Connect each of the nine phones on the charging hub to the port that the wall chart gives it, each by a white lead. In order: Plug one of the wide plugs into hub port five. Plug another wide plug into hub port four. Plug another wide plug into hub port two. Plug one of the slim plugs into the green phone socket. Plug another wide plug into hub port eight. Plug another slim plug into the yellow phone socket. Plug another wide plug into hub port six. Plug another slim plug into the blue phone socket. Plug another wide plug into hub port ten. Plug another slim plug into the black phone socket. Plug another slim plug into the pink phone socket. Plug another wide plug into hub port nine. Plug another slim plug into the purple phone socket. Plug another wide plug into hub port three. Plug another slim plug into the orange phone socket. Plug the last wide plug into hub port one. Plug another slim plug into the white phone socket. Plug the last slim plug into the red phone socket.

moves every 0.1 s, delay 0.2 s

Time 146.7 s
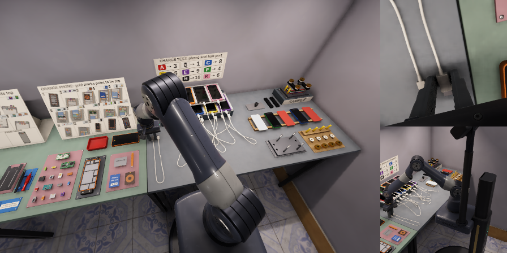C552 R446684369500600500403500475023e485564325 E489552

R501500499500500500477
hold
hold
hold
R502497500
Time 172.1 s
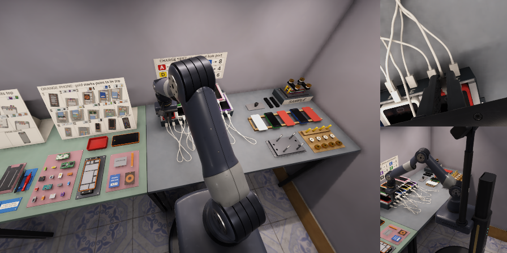C552 R470665388500600500402500480011e502554327 E489552

hold
hold
hold
R503499503
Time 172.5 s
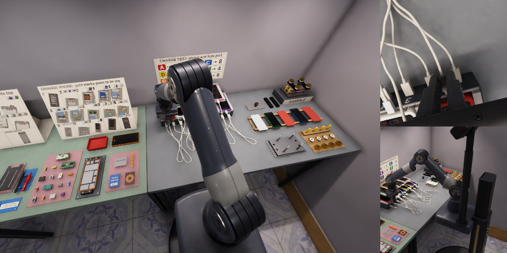C552 R470669387500600500402500480011e501557330 E489552

R504499506
R503499506
R501499504
R500500505
R499500507
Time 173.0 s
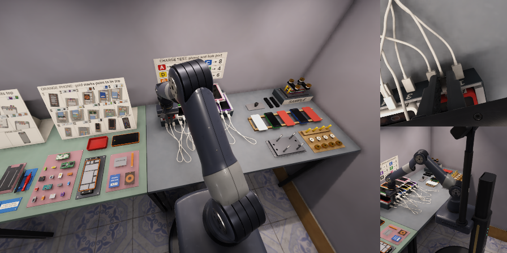C552 R470669390500600500402500480011e502558331 E489552

R499500509
R499500510
R499500508
hold
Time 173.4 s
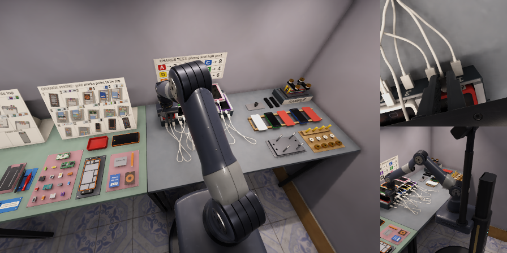C552 R470669392500600499402500480011e501560332 E489552

hold
R500500503
R501500499
R501500498
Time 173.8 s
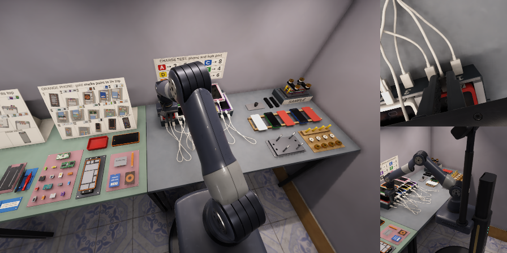C552 R470669392500600498402500480011e501560333 E489552

hold
hold
R501500498500500500529
hold
R501499499
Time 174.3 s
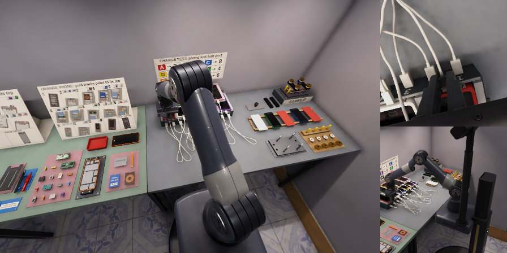C552 R470669391500600500402500480011e501559332 E489552

hold
hold
hold
R500493497
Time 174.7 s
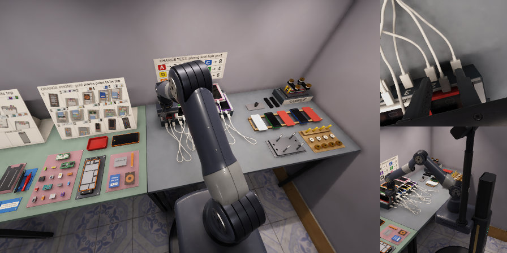C552 R470669391500600500402500480040e501559331 E489552

R499482494
R495476486
R491477476
R488478469
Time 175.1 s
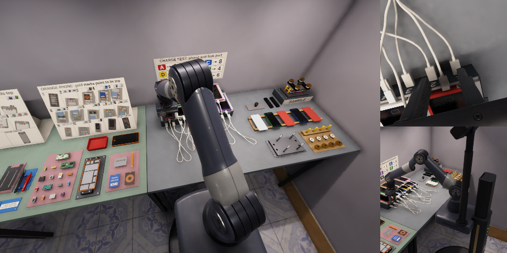C552 R470666390500600500402500480040e502557330 E489552

R486477465
R486477462
R486477461
R487480466
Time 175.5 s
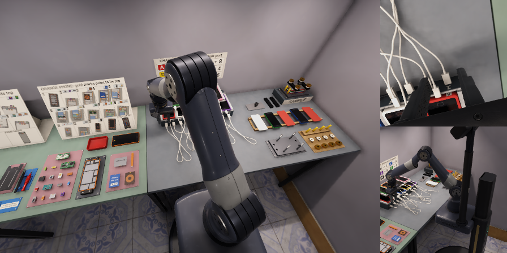C552 R464655376500600500402500480040e502545316 E489552

R489483472
R493489482
hold
R501499498
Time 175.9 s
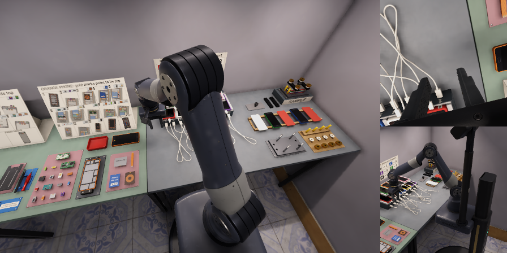C552 R458647362500600501402500480040e502540307 E489552

hold
hold
R514500507500500500469
R528501515
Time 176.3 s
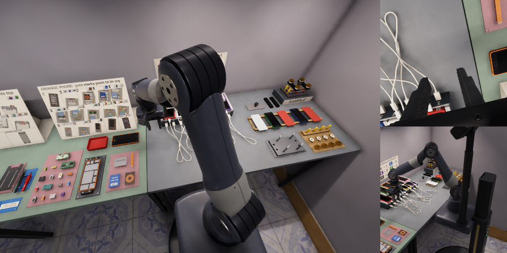C552 R458646361500600500402500480040e502539307 E489552

R539501520
R544501522
R546502523
R545502523
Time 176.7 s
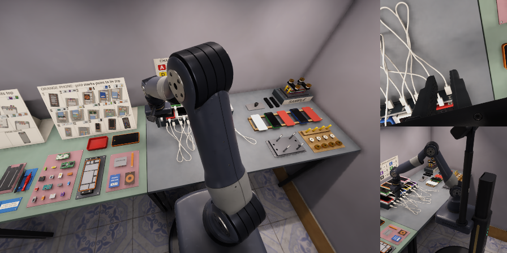C552 R470647368500600500402500480012e509539310 E489552

R545502523
R546502523
R546503523
R544507523
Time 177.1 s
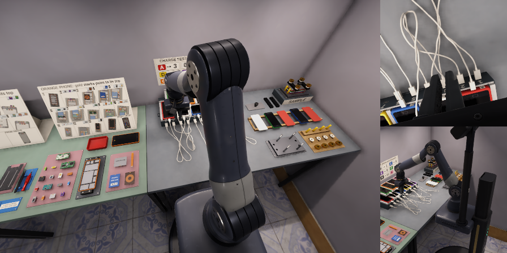C552 R490648379500600500402500480009e517540316 E489552

R535519521
R526532519
R514539513
R505540507
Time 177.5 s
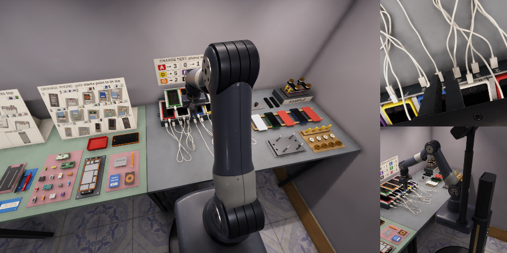C552 R506653388500600500402500480009e521543322 E489552

R501534503
R500524500
R500512499
hold
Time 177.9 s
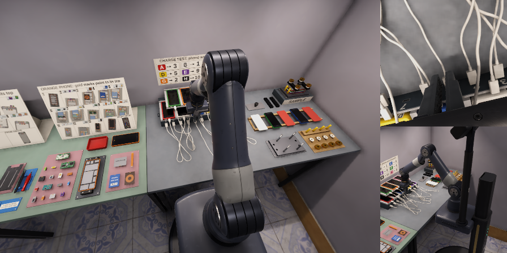C552 R510671392500600500402500480009e521553333 E489552

R501499499
hold
R501500499
R500505499
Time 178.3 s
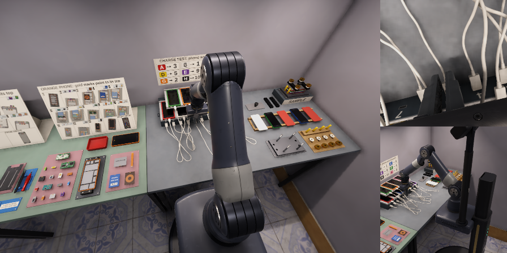C552 R510673392500600500402500480009e521554334 E489552

R500511499
R500511499
R501508499
R500504501
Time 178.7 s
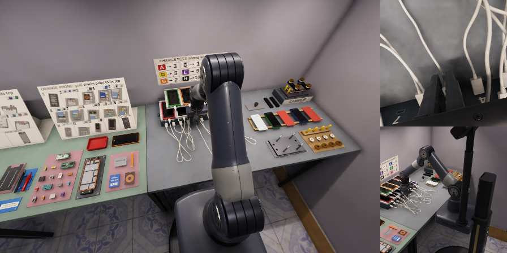C552 R509676392500600500402500480009e521555335 E489552

R499501503
R499499503
R500499503
R500499502
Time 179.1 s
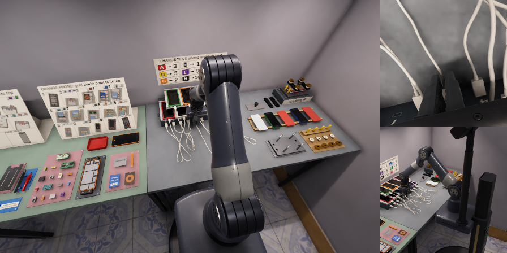C552 R509678393500600500402500480009e521557336 E489552

hold
hold
R501499498
R502498495
R502494494
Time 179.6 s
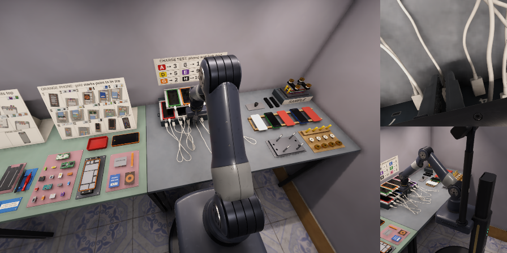C552 R509678394500600500402500480009e520557337 E489552

R501486496
R501473497
R501465497
R501476497
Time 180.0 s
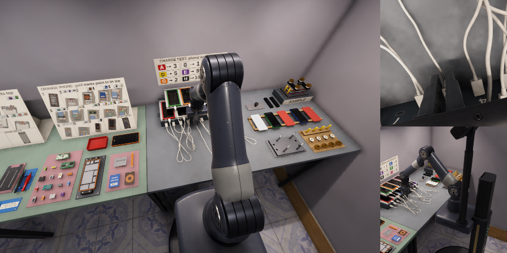C552 R509675392500600500402500480009e521555334 E489552

R500491498
hold
hold
R502482497500500500531
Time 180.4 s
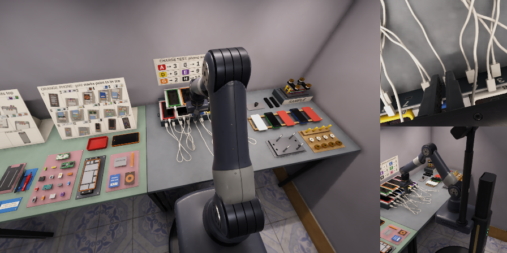C552 R509665391500600500402500480009e522549329 E489552

R503464493
R506461482
R510470471
R514481461
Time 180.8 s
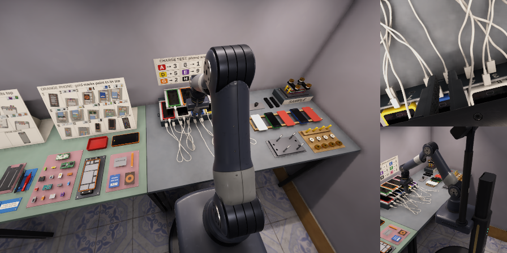C552 R510655389500600500402500480025e524543321 E489552

R517490453
R518494450
R518495450
R516495456
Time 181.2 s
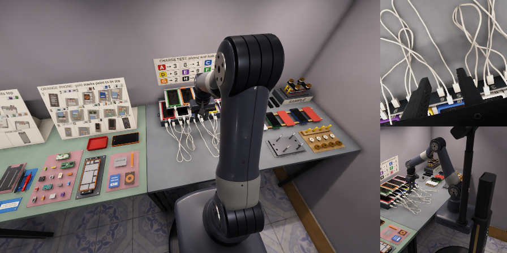C552 R515648374500600501402500480040e527535310 E489552

R512496467
R506498481
R502499494499500500500
hold
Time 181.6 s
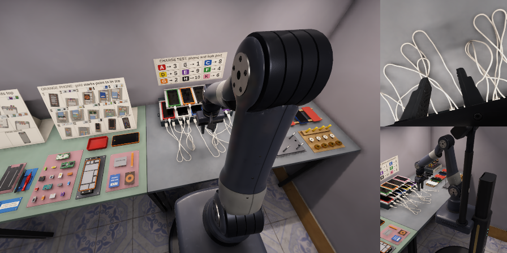C552 R522646355500600501402500480040e530528294 E489552

hold
hold
hold
hold
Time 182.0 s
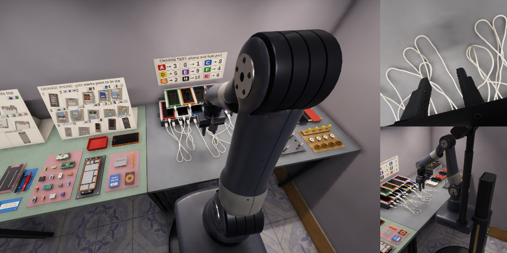C552 R523646354500600500402500480040e530528294 E489552

R500500500
hold
R501500500
R501500500
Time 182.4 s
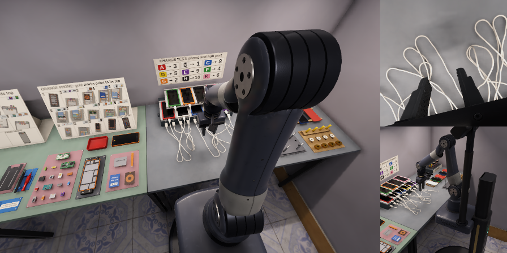C552 R523646354500600500402500480040e530528294 E489552

hold
hold
hold
hold
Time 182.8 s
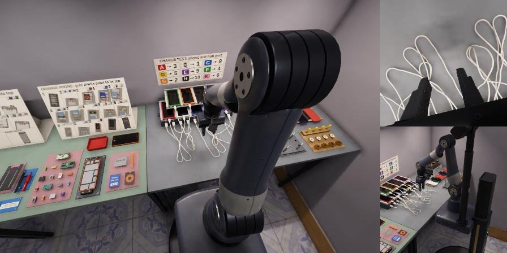C552 R523646354500600500402500480040e530528294 E489552

done
